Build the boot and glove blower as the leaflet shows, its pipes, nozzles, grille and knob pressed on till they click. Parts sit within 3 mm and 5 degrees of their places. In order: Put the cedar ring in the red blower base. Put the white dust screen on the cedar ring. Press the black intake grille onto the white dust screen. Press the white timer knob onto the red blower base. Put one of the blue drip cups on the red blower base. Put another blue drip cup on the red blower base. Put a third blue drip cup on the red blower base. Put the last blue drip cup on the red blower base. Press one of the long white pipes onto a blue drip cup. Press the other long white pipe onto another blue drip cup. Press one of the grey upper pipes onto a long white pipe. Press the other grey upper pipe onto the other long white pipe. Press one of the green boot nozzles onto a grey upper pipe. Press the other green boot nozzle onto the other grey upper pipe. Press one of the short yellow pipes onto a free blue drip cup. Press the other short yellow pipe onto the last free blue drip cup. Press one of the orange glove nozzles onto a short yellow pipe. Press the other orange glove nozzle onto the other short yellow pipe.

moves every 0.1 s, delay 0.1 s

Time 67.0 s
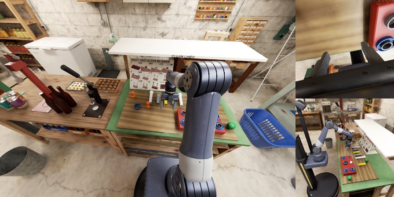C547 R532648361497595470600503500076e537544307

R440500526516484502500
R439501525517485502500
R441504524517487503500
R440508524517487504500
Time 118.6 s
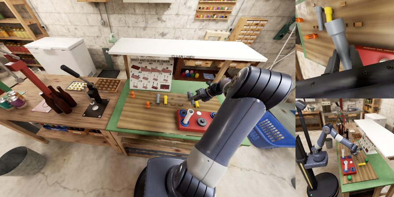C547 R579639371443578526582554519025e571546299

R532470472530500510500
R531472473531503506500
R532472473532505503500
R531474474531507500500
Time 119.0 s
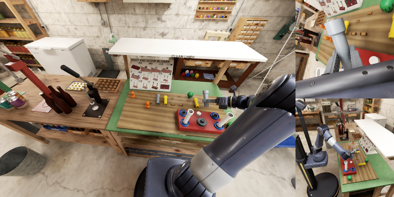C547 R594625359433548556574551544025e580544287

R532475474531510498500
R531478475530512496500
R531480474529514495500
R529485475525515493500
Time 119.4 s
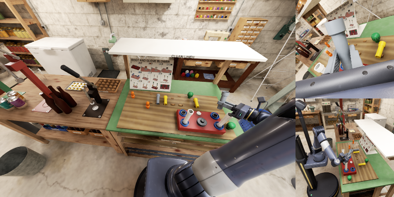C547 R608614348444517581582526551025e586544277

R525490477521515493500
R517501484515512495500
R510511491508507496500
R504509496503503498500
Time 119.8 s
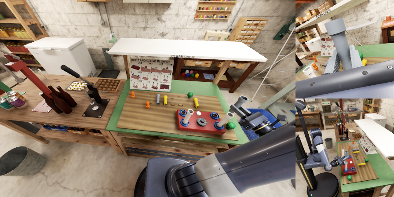C547 R618610339462495592592504539025e591546271

hold
R499500500
hold
hold
hold
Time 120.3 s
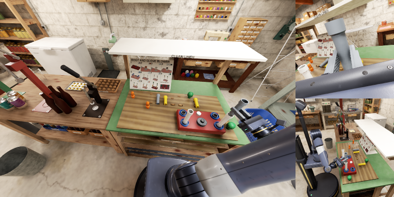C547 R620613337466492594594500534025e594548270

R499500501
hold
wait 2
R499502499
R499505498
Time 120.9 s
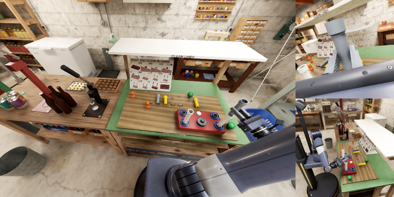C547 R620613337466492594594500534025e594548271

R499506498
R499505499
R499505500
R499506500
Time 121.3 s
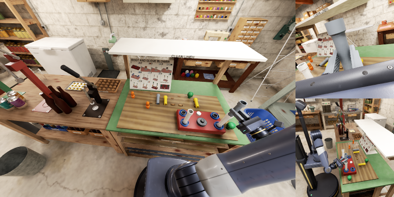C547 R620616337466492594594500535025e595549271

R500506500
R500506500
hold
hold
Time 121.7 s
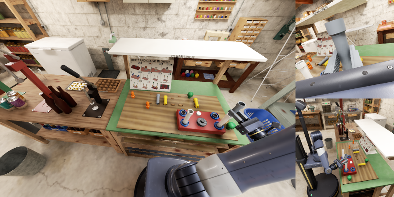C547 R620619337466491594594500534025e597551271

hold
R499504500
R499509500
R499512500
R499511500
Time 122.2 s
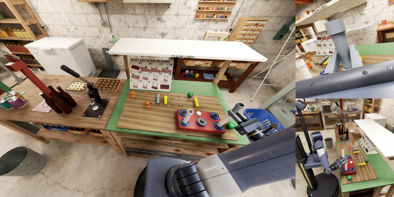C547 R620621337466492594594500534025e598552272

R499510500
hold
hold
R499504500
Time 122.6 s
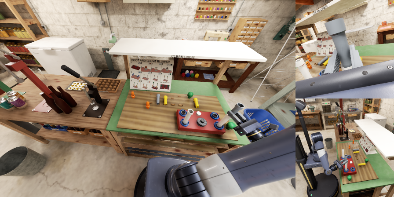C547 R620621337466490593594499534025e600553272

R498498500
R498497500
hold
R499496500
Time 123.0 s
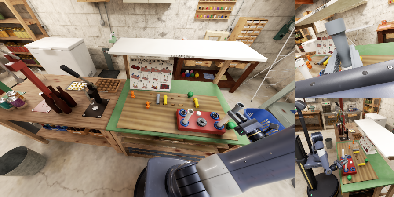C547 R620621337466491594594500534025e598552272

hold
hold
R499498500
R499499500500500500513
R499500500
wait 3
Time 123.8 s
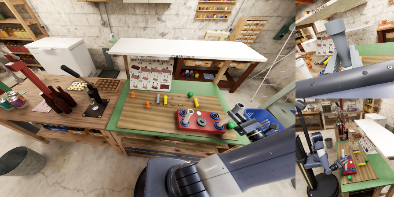C547 R620621337466491594594500534025e599552272

hold
hold
hold
R505497484
R512494471499499500506
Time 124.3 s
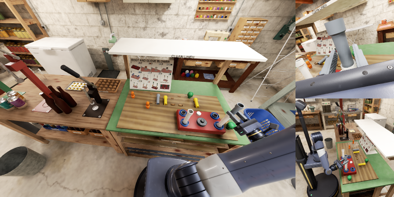C547 R620621337466491594594500534038e599552272

R524495475493495499500
R532499491487490498500
R531505513480487499500
R523509534474486500500
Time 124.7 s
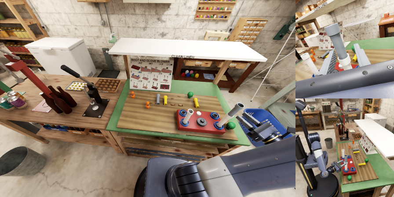C547 R630620328459501591591503541044e601553267

R506512547472486499500
R491515552471486499500
R478516552472488498500
R469516549474489497500
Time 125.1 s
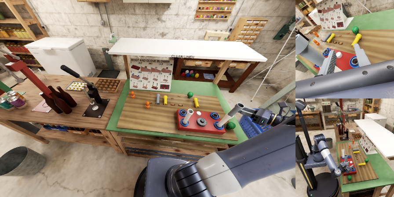C547 R634625346440536572580523555044e602557279

R462515543475490495500
R458515539476491493500
R454514534477493493500
R451514530477496492500
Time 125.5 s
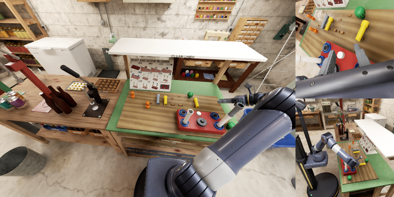C547 R619632365435563542573539555044e594559296

R449513527477499491500
R448511523478501491500
R447511521480504489500
R446511519482506488500
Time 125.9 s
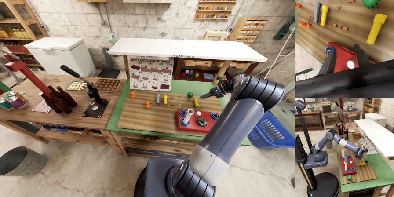C547 R597638378443581515577548542044e581558308

R445511517484507487500
R445511516486508486500
R444510515490510485500
R445510514493511485500
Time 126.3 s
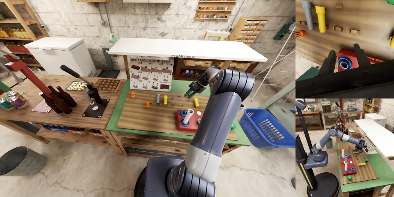C547 R576643386458591499588541524044e565556316

R445511513496511485500
R445512513499511486500
R445511512502511487500
R445512512505511488500
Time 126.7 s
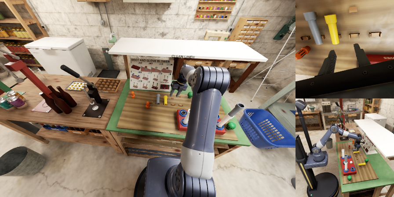C547 R549649393483598495598518504044e548555319

R448513511507510489500
R454515509508508492500
R471519506506505496500
R488521504503503498500
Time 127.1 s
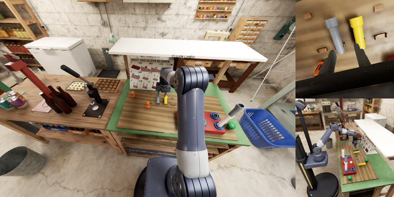C547 R528654398498600504600502492044e533555321

R497514502
hold
hold
hold
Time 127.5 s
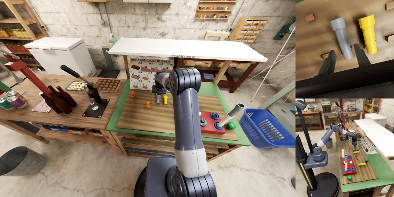C547 R523661400501600508599500488044e531558323

hold
hold
R501498498
R502498498
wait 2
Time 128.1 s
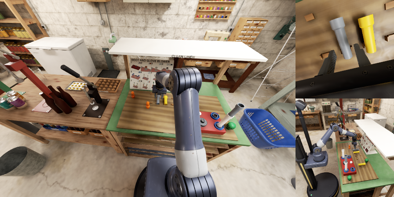C547 R523661400501600508599500488044e531558323

hold
R500509500
R499519501
R499523502
R500522501
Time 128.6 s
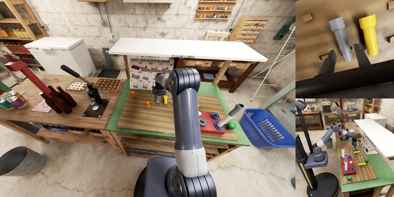C547 R523665400501600508599500488044e531560324

R501517501
R501511500
hold
hold
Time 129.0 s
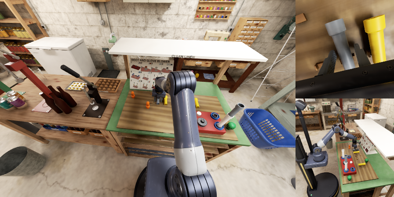C547 R523673401501600508599500488044e530564328

R500499499
R500499499500500500460
R501499499500500500460
R501499499501500500460
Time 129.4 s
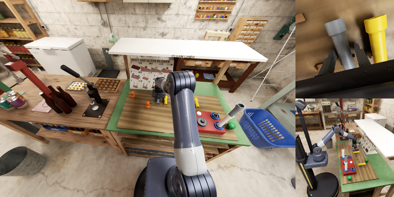C547 R522674401501600508599500488042e530564328

hold
hold
hold
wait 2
R501482498
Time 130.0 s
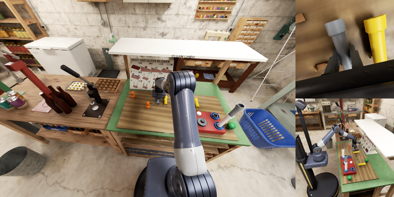C547 R523674401501600509599500488025e530564328

R503466495500502498500
R513458484499509491500
R522459472497515483500
R526463466499519479500
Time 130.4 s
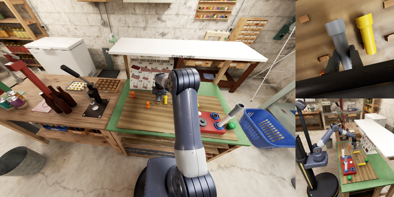C547 R525662398508599508598494482025e530557322

R528467465502521477500
R529468466504521476500
R528469467507520476500
R527470468510519476500
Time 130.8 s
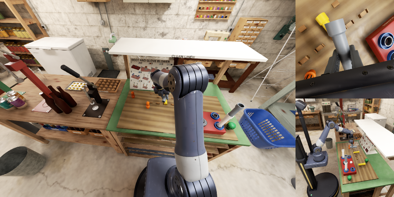C547 R535648385537593503585468457025e527548311

R526471469511517476500
R526471469513516476500
R526471469516515476500
R525471470518512476500
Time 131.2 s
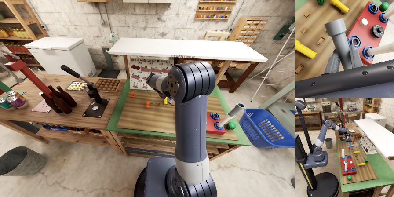C547 R548634370571570502550451429025e525542303

R523471472519510477500
R522471471520509477500
R522472471521507477500
R521474472522504477500
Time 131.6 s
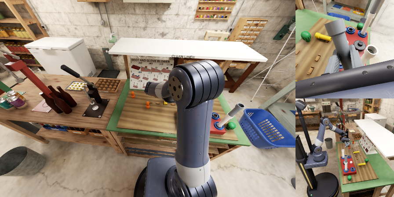C547 R556623359589545505525460412025e525539296

R520476472522501478500
R518481472520499480500
R516488474518497482500
R511501482513497487500
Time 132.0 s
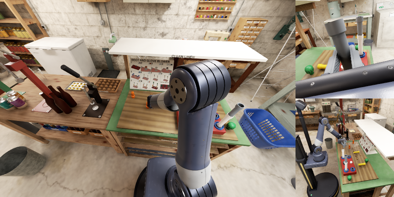C547 R566611346599506511512489401025e525538293

R507510488507498493500
R504509494503500497500
hold
hold
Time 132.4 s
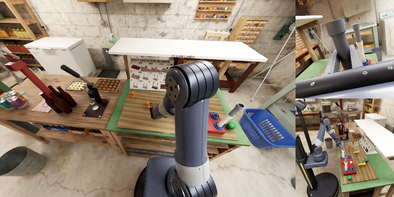C547 R569612340599491515515499401025e523540298

hold
hold
R500500500
R500501500
hold
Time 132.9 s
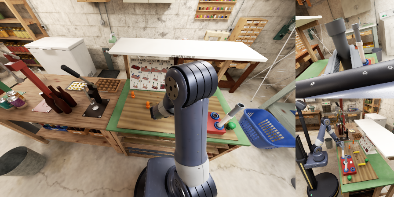C547 R569613340599491514514500401025e523541299

hold
hold
R500502501
R498505501
R499506501
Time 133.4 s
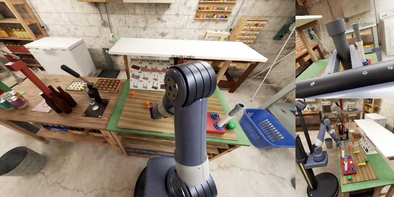C547 R568614341599491514514500401025e523541300

R500505500
R501505499
R501505499
R501506499
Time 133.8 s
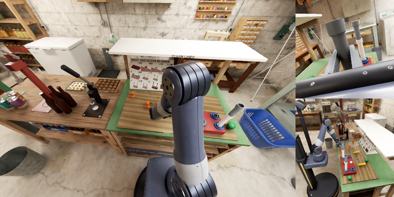C547 R568616341599491514514500401025e522543302

R500507500
hold
hold
hold
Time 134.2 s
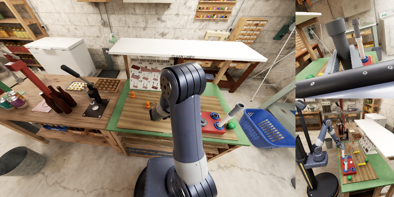C547 R568618341599491514514500401025e521544304

R500504499
R500509499
R500512500
R500511500
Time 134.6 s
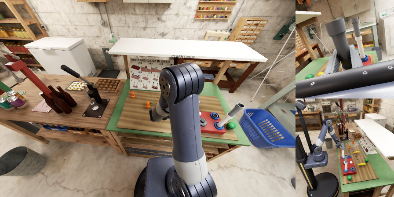C547 R568620341599491514514500401025e520546306

R500512500
R500512500
hold
hold
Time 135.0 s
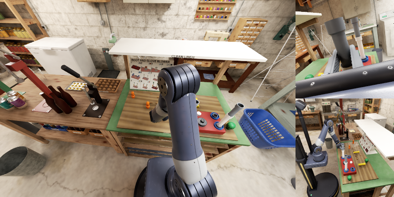C547 R568621341598488514514500401026e520547308

R500503500
R500498500
R500497500
hold
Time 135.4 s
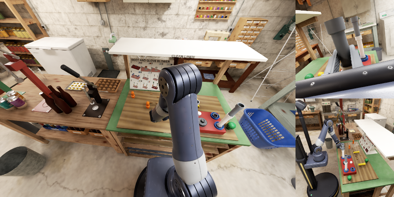C547 R568621341599490514514500401025e520546307

R500496500
hold
hold
R500498499
R500499499500500500513
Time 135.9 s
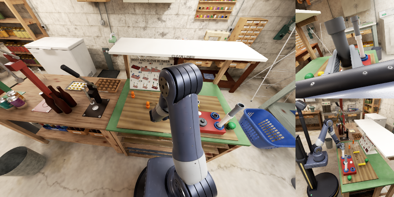C547 R568621341599491514514500401025e520546306

hold
R501501499
hold
hold
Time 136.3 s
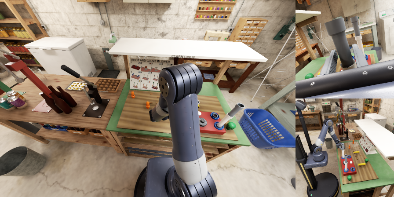C547 R568621341599491514514500401038e520546306

hold
R484496497
R469495495500501501528
R466502500498506508500
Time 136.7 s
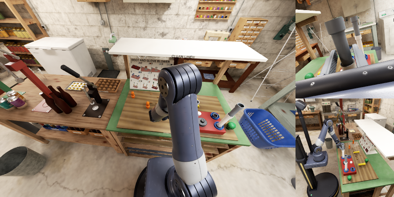C547 R567621341599491514514499401038e518546305

R474512507495513517500
R486518514493516523500
R497521518492515526500
R504522522491513528500
